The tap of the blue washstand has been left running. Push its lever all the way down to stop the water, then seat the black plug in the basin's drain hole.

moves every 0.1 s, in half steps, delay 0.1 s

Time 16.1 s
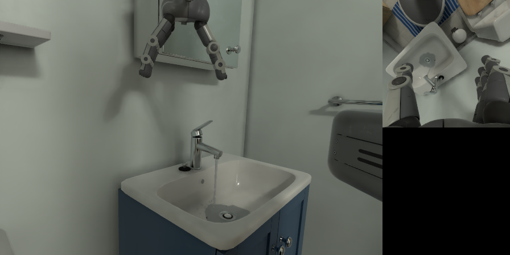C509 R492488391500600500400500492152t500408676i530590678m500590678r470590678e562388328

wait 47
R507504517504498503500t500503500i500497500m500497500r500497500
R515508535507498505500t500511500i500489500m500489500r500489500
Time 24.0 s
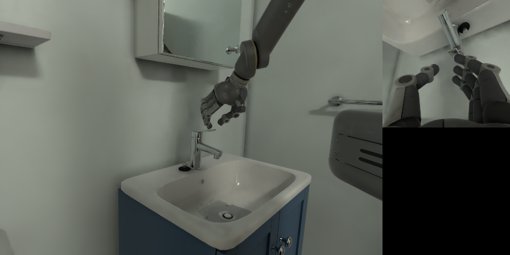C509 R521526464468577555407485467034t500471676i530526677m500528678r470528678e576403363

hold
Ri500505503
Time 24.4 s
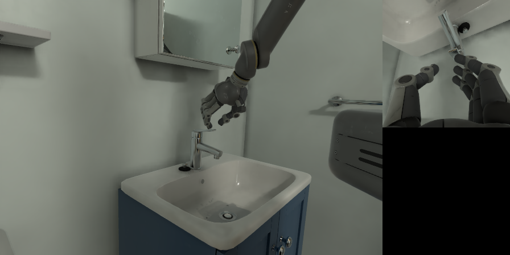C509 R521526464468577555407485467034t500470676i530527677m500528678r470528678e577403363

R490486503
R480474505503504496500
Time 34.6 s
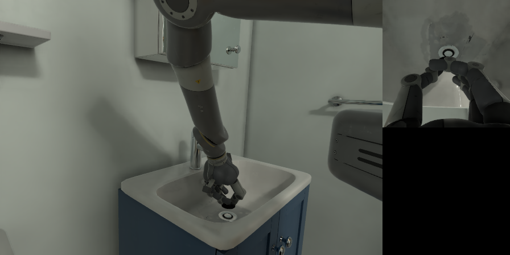C509 R532591437529588537421500562015t500481676i530479641m500519679r470528678e496462340

R500514504
R500528509
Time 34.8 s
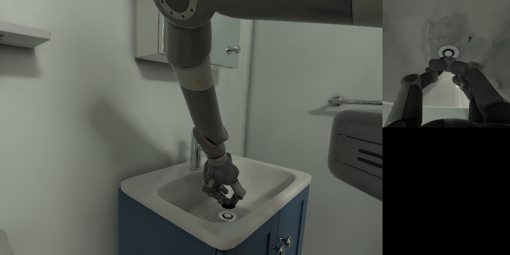C509 R532591437529588537421500562015t500481676i530479641m500519679r470528678e496462340

R502538512
R504536511
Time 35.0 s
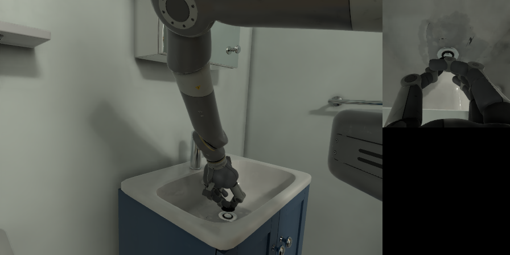C509 R532595438529588537421500562015t500481676i530479641m500519679r470528678e497465342

R505530509
R504520507
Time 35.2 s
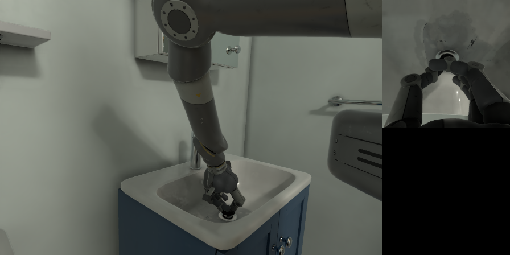C509 R533599439530588537421500562015t500481676i530479641m500519679r470528678e497469344

R502516503
R501514502
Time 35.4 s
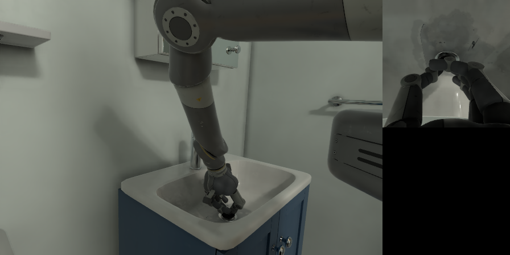C509 R533601440530588537421500562015t500481676i530479641m500519679r470528678e497471345

R500514500498500501500
R499518498497500499500t500501500m500497499
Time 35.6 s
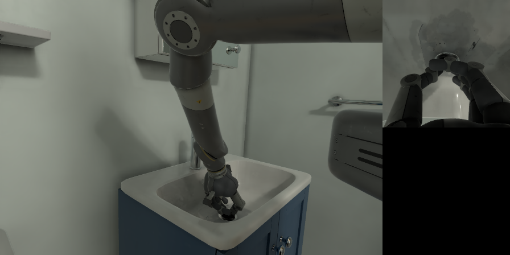C509 R534602440529588537421500562015t500481676i530479641m500519679r470528678e498472346

R499522498m500495498
R499526498496500497500t500500501m500493497
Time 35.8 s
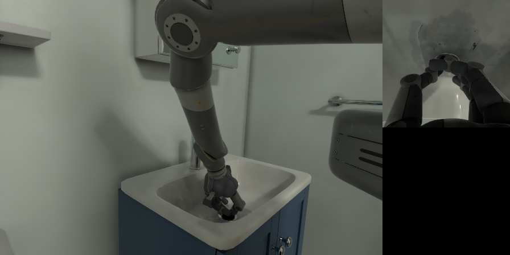C509 R534603440530588537421501562015t500481676i530479641m500519679r470528678e498473346

R499530498496502497500t500502501m500491497
R499534498t500503501m500489497e495538496
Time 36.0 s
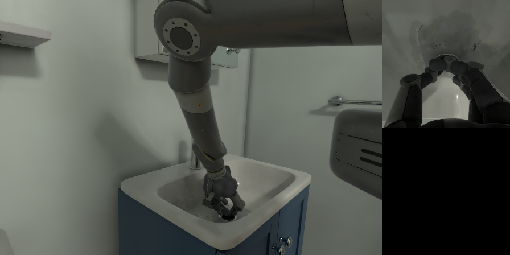C509 R533603440531588536422502562015t500480676i530479641m500519678r470528678e497474346

Rt500504501m500488497e500530500
hold
